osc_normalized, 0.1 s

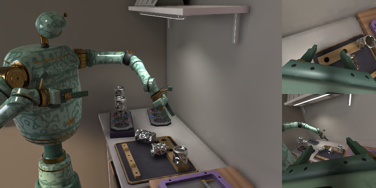R 393 -239 459, 39 92 -9, 92 -38 12, 110. L 563 335 170, 57 5 -82, 9 -100 1, 76. Base. Camera 1095 -1107 784, -42 86 -30, 90 43 -3

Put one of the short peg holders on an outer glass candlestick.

[0.000, 0.000, 0.000, 0.000, 0.000, 0.000, -1.00, 0.078, -0.119, -0.003, 0.002, -0.006, -0.052, -0.48, 0.000, 0.000, 0.000]
